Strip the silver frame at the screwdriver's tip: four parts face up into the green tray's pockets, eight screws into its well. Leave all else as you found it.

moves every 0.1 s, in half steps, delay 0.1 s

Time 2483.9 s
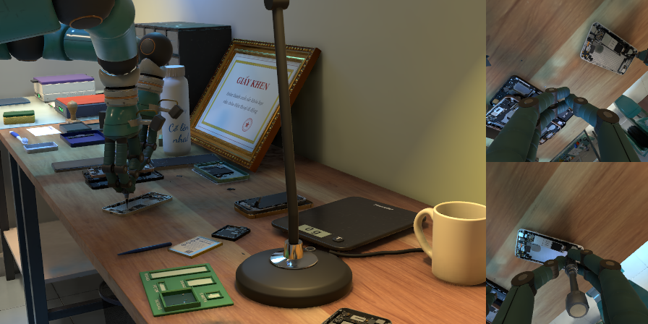C514 R443585546500600499468499405003t500491645i512509646m488513645e446499476 L443583586480595477467471410000t500506645i512496646m488497646e382523619

R500488500
R500490500500518500500e497484496
R500494498502558500500e496484503
R502498498502590500500
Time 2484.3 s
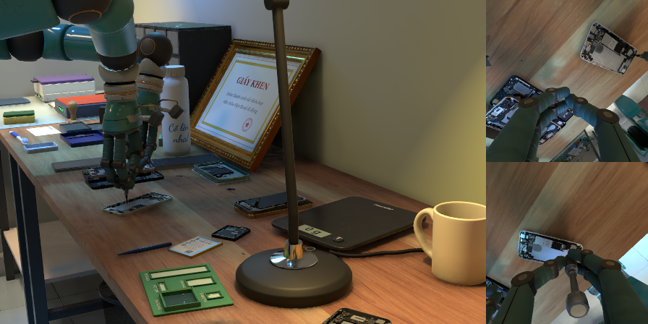C514 R443583545500600500451500413004t500491645i512509646m488513646e445496476 L443583586480595477467471410000t500506645i512496646m488497646e382523619

R501500496500600500500t500515493i500494498m500482492
R499502496500602502500t500517491i500492497m500480491e500492502
R500500498500602500500t500520490i500490496m500478490
R498498498500602500500t500521489i500489495m500478489e495486505
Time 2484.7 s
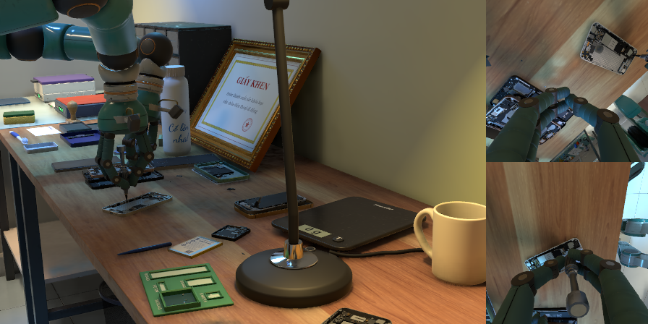C514 R443583545500600500405500470003t500491645i512509646m488513646e445495476 L443583586480595477467471410000t500506645i512496646m488497646e382522619

R498500498500602500500
R498500498500602500500t500520489
R498498498502602500500e496488503
R498500498502602500500
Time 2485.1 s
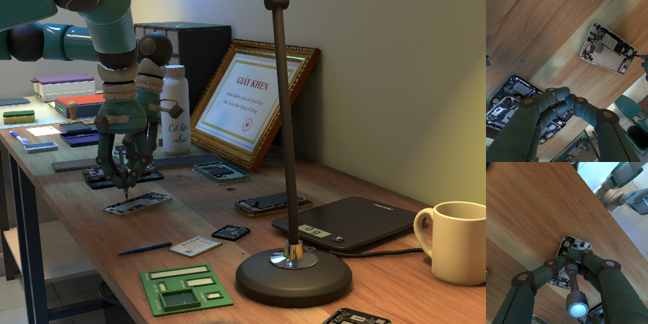C514 R443583544500600500406500534003t500491645i512509646m488513645e445493477 L443583586480595477467471410000t500506645i512496646m488497646e382523619

R498500498500602500500e495484507
R496500501500604500500
R496500503500604500500e495486507
R496502501500602502500
